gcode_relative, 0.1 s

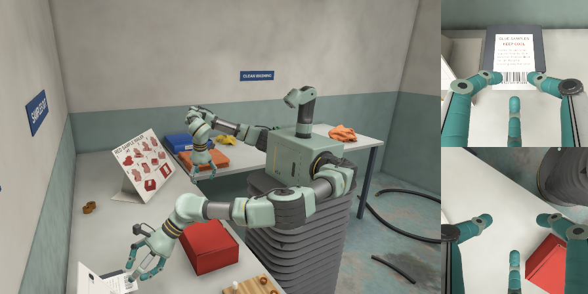R 395 -220 182, -11 -21 -97, 1 98 -21, 72, tips 0 -44 147, 38 22 147, -38 22 146. L 757 132 99, 69 -3 -72, 32 -88 35, 42, tips 0 29 147, 25 -14 146, -25 -14 146. Base. Camera 831 783 701, -44 -83 -33, -89 46 2

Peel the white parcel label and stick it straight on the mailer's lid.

T2 G91 G1 X5.8 Y-0.3 Z-1.7 A0.0 B0.0 C0.0 S42.0
